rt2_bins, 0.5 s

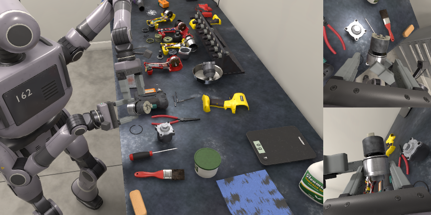R 441 184 150, 44 89 -7, 46 -29 -84, 54. L 437 207 204, 45 -31 -84, 2 -94 35, 75. Camera 990 -399 876, -43 60 -67, 82 58 0

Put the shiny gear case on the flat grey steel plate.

0 128 128 128 128 128 128 147 143 120 103 128 133 125 51
